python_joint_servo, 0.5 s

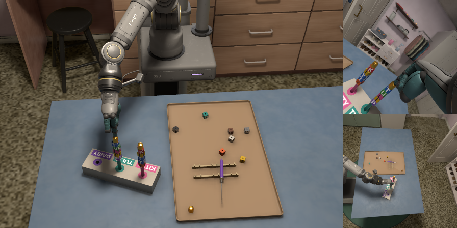R joints 2 28 -28 87 -107 -26 114, 631 -178 1033, 35 2 -94, 92 -18 34, 0, tips 18 37 67, 14 40 105, 5 36 63. Torso joints 516. Base. Camera 1371 -81 1852, -70 5 -71, 8 100 0
arm.servo_j([0.041, 0.497, -0.484, 1.522, -1.861, -0.446, 1.991])
arm.gripper.move(0.000)
arm.move_thumb(0.018, 0.037, 0.067)
arm.move_index(0.014, 0.040, 0.105)
arm.move_middle(0.005, 0.036, 0.063)
torso.move(0.516)
base.move(0.000, 0.000, 0.000)

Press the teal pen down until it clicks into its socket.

arm.servo_j([0.048, 0.518, -0.474, 1.519, -1.848, -0.442, 1.977])
arm.move_thumb(0.018, 0.038, 0.068)
arm.move_index(0.014, 0.038, 0.104)
